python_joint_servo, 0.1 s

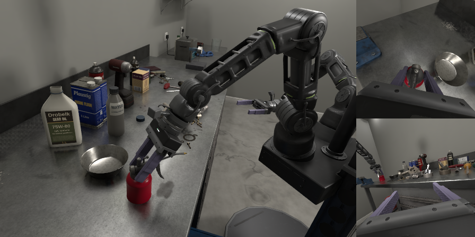R joints 30 53 12 116 73 65 10, 462 4 906, 20 98 3, 98 -20 0, 108. L joints 63 -3 -20 109 -11 20 9, 113 763 996, 5 57 -82, 100 -9 0, 49. Torso joints 545. Camera -344 930 1426, 75 -46 -47, -48 -87 8
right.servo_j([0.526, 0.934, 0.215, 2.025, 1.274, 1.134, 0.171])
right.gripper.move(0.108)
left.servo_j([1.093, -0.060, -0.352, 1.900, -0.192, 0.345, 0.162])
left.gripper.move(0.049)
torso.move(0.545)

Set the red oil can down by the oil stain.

left.servo_j([1.093, -0.061, -0.351, 1.900, -0.193, 0.346, 0.164])
left.gripper.move(0.068)
